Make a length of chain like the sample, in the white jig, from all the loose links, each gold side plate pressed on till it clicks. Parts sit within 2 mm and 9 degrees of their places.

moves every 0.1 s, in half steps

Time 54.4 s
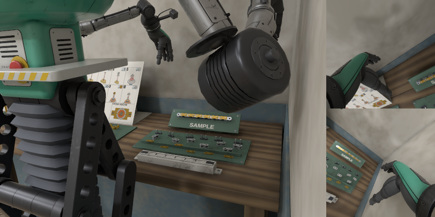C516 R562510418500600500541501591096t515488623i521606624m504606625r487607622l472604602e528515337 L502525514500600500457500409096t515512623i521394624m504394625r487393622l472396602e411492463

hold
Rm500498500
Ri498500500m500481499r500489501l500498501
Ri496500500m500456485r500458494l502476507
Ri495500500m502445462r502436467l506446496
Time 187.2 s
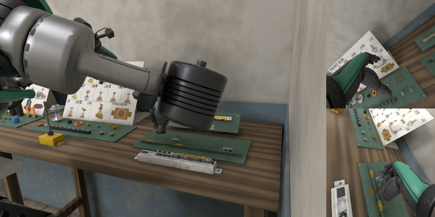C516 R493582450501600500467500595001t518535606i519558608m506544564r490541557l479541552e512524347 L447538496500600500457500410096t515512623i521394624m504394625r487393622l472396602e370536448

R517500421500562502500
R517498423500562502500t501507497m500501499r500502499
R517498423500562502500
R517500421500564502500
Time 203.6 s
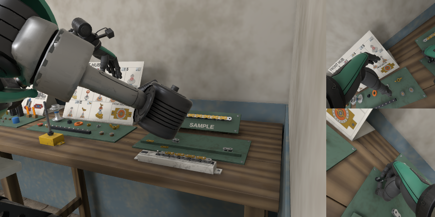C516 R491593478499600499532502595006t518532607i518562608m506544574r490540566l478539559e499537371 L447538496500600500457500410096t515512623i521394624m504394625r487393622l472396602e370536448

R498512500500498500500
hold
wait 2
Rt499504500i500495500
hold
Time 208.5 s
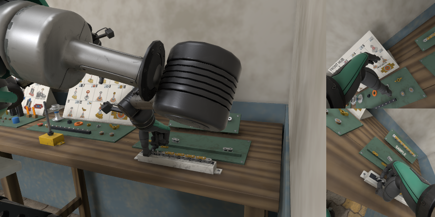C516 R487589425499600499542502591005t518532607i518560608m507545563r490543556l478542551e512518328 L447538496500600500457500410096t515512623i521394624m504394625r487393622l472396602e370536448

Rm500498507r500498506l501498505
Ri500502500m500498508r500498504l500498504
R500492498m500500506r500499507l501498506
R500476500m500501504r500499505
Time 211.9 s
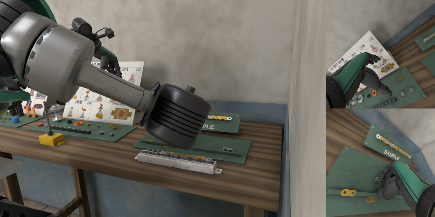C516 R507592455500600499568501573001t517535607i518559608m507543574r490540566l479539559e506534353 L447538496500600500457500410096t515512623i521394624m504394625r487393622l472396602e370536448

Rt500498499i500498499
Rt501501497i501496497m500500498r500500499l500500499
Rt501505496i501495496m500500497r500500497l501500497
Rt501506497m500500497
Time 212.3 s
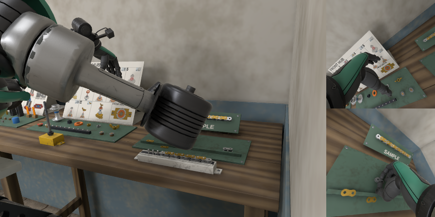C516 R507592455500600499568501573001t518534606i519557607m507543573r490540565l479539558e506534353 L447538496500600500457500410096t515512623i521394624m504394625r487393622l472396602e370536448

R500492500t500507497i501493497m500500497r500500497l501501497
R500478500m500500497r500500497l501501498
R498464496m500500497l500500498
R493456487502498500500m500500497r500500497l500500498
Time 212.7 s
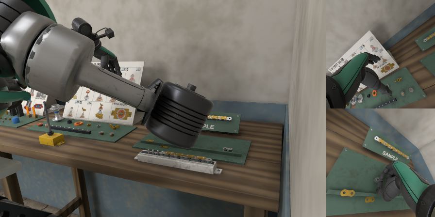C516 R507588455500600499568501573001t518534606i518557608m507543569r490540561l479540555e507533353 L447538496500600500457500410096t515512623i521394624m504394625r487393622l472396602e370536448

R487458474500494500500
R481466458500490500500m500500497r500501497l500501498
R473478441500486500500
R468490428500484500500m500500497l500501498
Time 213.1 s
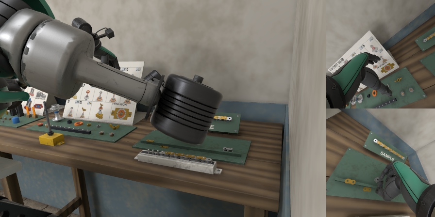C516 R503581447500600500563500577001t518534606i518557608m507543566r490541558l479540553e510529345 L447538496500600500457500410096t515512623i521394624m504394625r487393622l472396602e370536448

R465498422498482500500m500501498r499501498
R463500421498482502500
R464502425500482502500
R469504432500484502500
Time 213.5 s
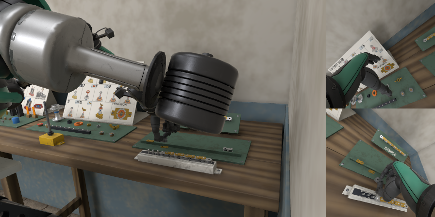C516 R496581431500600500554500584002t518534606i518557608m507544564r490542556l478541551e512519331 L447538496500600500457500410096t515512623i521394624m504394625r487393622l472396602e370536448

R476504445500488500500m500501499r500502499l500501500
R484504464498492500500
R490504481
R497504492500498502500
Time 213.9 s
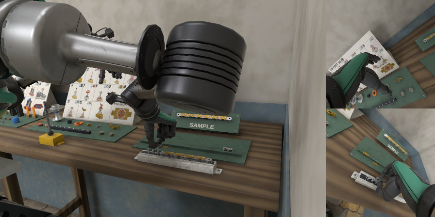C516 R492582423500600499548500588002t518534606i518557608m507545563r490543556l478542551e512512325 L447538496500600500457500410096t515512623i521394624m504394625r487393622l472396602e370536448

R498502498
R500500500
hold
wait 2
R498500502500498500500
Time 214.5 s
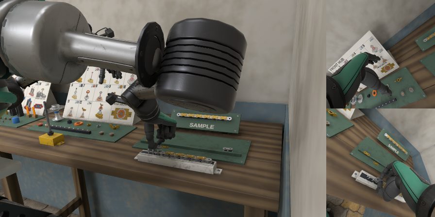C516 R492582423499600500548501588002t518534606i518557608m507545563r490543556l478542551e512511325 L447538496500600500457500410096t515512623i521394624m504394625r487393622l472396602e370536448

R494502503498496500500
R491504505498496500500
R492506503500496500500
R496508502
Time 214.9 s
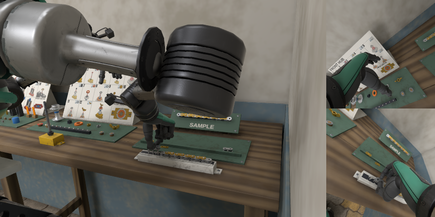C516 R491583424499600499546501589002t518534606i518557608m507545563r490543556l478542551e512513325 L447538496500600500457500410096t515512623i521394624m504394625r487393622l472396602e370536448

R500508500
R500508500
R500510500500498500500
R500512502
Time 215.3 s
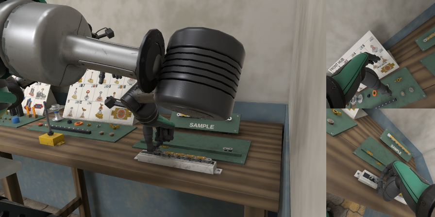C516 R491585424499600499545501589002t518534606i518557608m507545563r490543556l478542551e512514326 L447538496500600500457500410096t515512623i521394624m504394625r487393622l472396602e370536448

R500510502500496500500
R500510500
R502508500
R500504500
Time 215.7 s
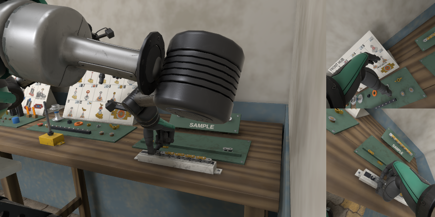C516 R491587424499600499543501590002t518534606i518557608m507545563r490543556l478542551e512515326 L447538496500600500457500410096t515512623i521394624m504394625r487393622l472396602e370536448

hold
hold
hold
Rt501504498i501496498
Rt501500500i500499500
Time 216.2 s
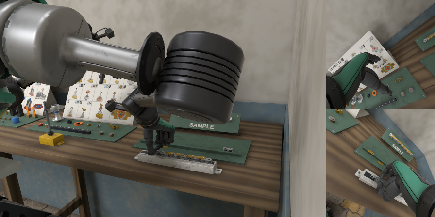C516 R491587424499600499543501590002t518534606i518557608m507545563r490543556l478542551e512515326 L447538496500600500457500410096t515512623i521394624m504394625r487393622l472396602e370536448

Rt500499500i500501500
Rt500498500i500502500
Rt500497500i500503500
Rt500494500i499507500m500499503r500498502l500499502
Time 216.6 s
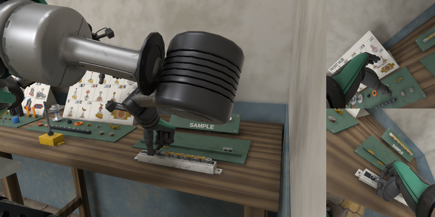C516 R491588424499600499543501590006t518531606i518559608m507545563r490543556l478542551e512515326 L447538496500600500457500410096t515512623i521394624m504394625r487393622l472396602e370536448

Rt499490500i498511500m500498507r500499504l501498503
Rt499493500m500498507r500498507l501498506
Rm500499507l500500504
Rm499500505r500500504l500500503
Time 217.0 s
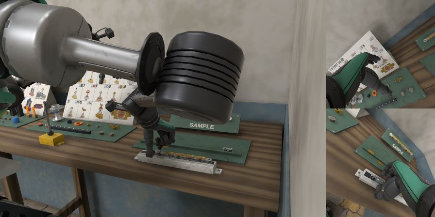C516 R491588424499600499543501590018t517523606i517570608m507543571r490541563l478540557e512515326 L447538496500600500457500410096t515512623i521394624m504394625r487393622l472396602e370536448

R500494500r500500502l500500502
R500484500r500500502
R500478502500504500500
R502482504500512500500m500500501l501500501
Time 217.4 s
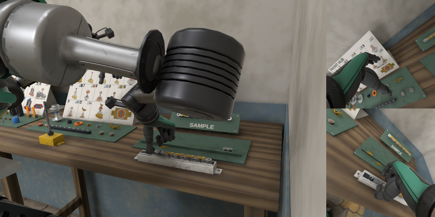C516 R491585424499600499545501589018t517523606i517570608m506543574r490541565l478540558e512514326 L447538496500600500457500410096t515512623i521394624m504394625r487393622l472396602e370536448

R503488510500524500500r500499501
R504496517500540500500e498538532
R505500523500554500500r500499501l500499501
R507500527500566500500
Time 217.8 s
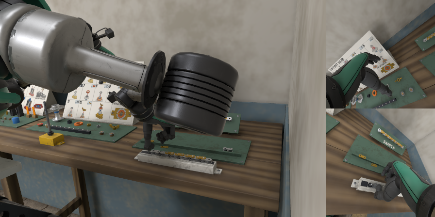C516 R492584428499600500569501572018t517523606i517570608m506543574r490540566l479539559e512521331 L447538496500600500457500410096t515512623i521394624m504394625r487393622l472396602e370536448

R507500529498572500500
R507500529498574500500
R507500531498574498500
R507500531498576498500
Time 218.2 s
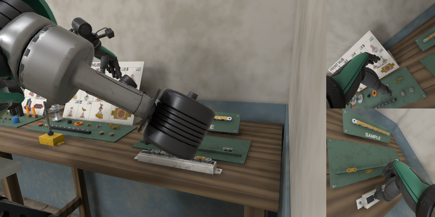C516 R494584434499600499596501529018t517523606i517570608m506543574r490540566l479539560e506536346 L447538496500600500457500410096t515512623i521394624m504394625r487393622l472396602e370536448

R505502531498572498500e458544586
R503504527500564500500e469522579
R501506526500558500500e497474578
R503510525500556500500e515440582
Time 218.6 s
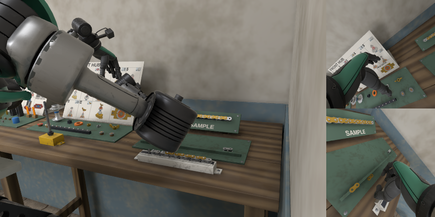C516 R494585440499600499599501485018t517523606i517570608m506543574r490540566l479539560e501540362 L447538496500600500457500410096t515512623i521394624m504394625r487393622l472396602e370536448

R507510523498556498500e513432578
R506516517498544500500e502460557
R503518510500528500500e494484534
R502512504500512502500
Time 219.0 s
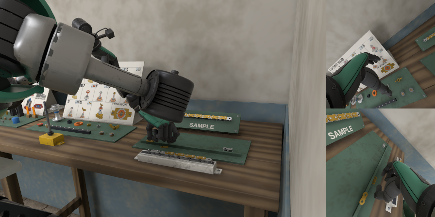C516 R495588443500600499591500459018t517523606i517570608m506543574r490540566l479539560e502531374 L447538496500600500457500410096t515512623i521394624m504394625r487393622l472396602e370536448

R500504500500504500500
hold
R500500500500500500500
hold
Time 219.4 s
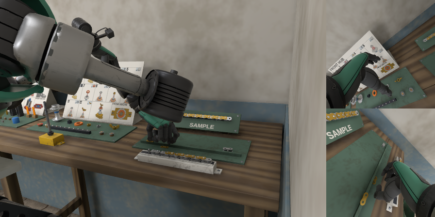C516 R495589443500600499591500458018t517523606i517570608m506543574r490540566l479539560e501531375 L447538496500600500457500410096t515512623i521394624m504394625r487393622l472396602e370536448

hold
R502506504500496500500
R505514509500492500500
R505520511
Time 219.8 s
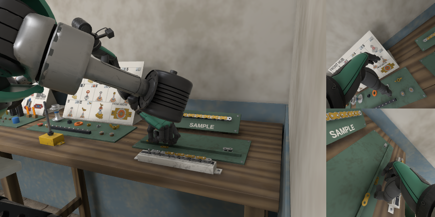C516 R496590444499600499592500461018t517523606i517570608m506543574r490540566l479539560e501531375 L447538496500600500457500410096t515512623i521394624m504394625r487393622l472396602e370536448

R503520508502496500500
R500518502
R500514500500498500500
hold
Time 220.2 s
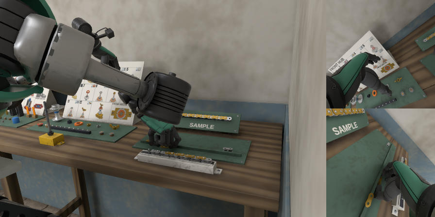C516 R496594445499600499593500462018t517523606i517570608m506543574r490540566l479539560e500532375 L447538496500600500457500410096t515512623i521394624m504394625r487393622l472396602e370536448

hold
R498502500
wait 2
Rt501505500i501495500
hold
Rt500504500
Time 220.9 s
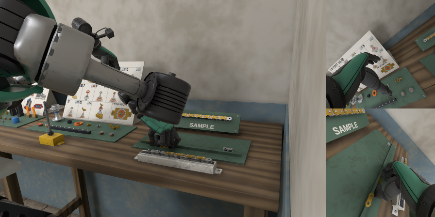C516 R496594445500600499593500462013t518527606i518567607m506543574r490540566l479539560e500532376 L447538496500600500457500410096t515512623i521394624m504394625r487393622l472396602e370536448

Rt500502500i500495500
Rt499499499i500498499
Rt500501499i501496499m500500497r500500498l501501498
R500494500t500503498r500500497
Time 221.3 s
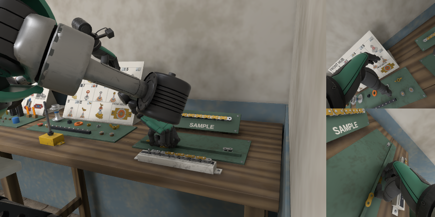C516 R496594445499600499593500462013t517526606i518565607m506543574r490540566l479539559e500532376 L447538496500600500457500410096t515512623i521394624m504394625r487393622l472396602e370536448

R500478500t500504499i500496499m500500497l501500497
R500464496t500504498i500495498m501500497r500500497l500500497
R499458488500502500500t500504499m501500497r500500497
R497458473500504500500m500500497r500500497l500500498e522474486
